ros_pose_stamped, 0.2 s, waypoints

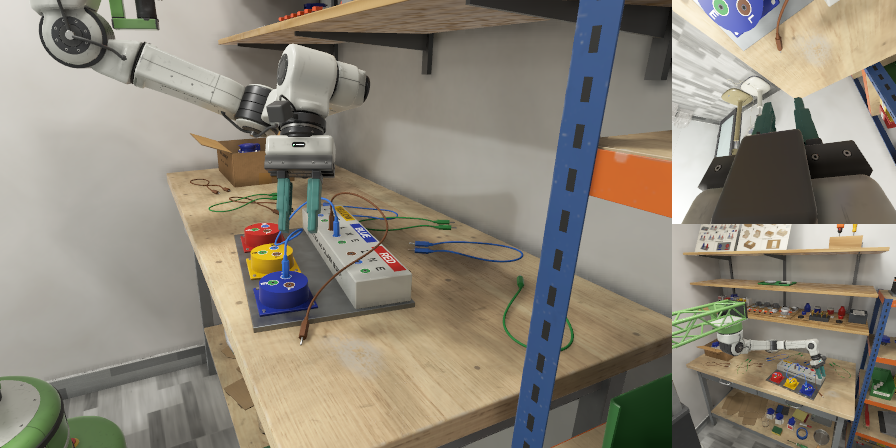R 661 -461 176, -17 -44 -88, 94 -35 0, 30. Base. Camera 549 -1052 387, 26 91 -33, 96 -28 -1
pose: {position: {x: 0.6613, y: -0.4608, z: 0.1763}, orientation: {x: 0.798, y: 0.551, z: -0.199, w: 0.139}}
gripper: {position: 0.0297}
base: {forward: 0.0000, left: 0.0000, turn_left: 0.000}

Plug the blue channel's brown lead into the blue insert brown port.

pose: {position: {x: 0.6614, y: -0.4613, z: 0.1660}, orientation: {x: 0.798, y: 0.551, z: -0.199, w: 0.139}}
base: {forward: 0.0000, left: 0.0001, turn_left: 0.000}
